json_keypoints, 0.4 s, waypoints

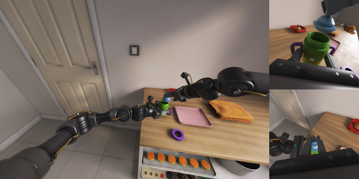R 603 -133 191, 58 53 -62, 68 -73 1, 19. L 603 -126 78, 56 -79 -26, -82 -57 0, 64. Base. Camera 139 12 524, 83 11 -55, 13 -99 0
{"right": {"points": [533.8, -196.9, 265.7, 589.7, -118.8, 191.1, 616.4, -147.3, 191.5]}, "left": {"points": [536.7, -31.2, 109.3, 568.9, -150.3, 78.4, 637.8, -101.9, 78.5]}, "base": [0.0, 0.0, 0.000]}

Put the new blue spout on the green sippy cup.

{"right": {"points": [534.9, -191.4, 256.4, 590.2, -113.5, 182.0, 613.5, -136.8, 182.3]}, "left": {"points": [536.5, -31.5, 109.5, 574.6, -146.5, 78.7, 631.8, -106.4, 78.7]}}
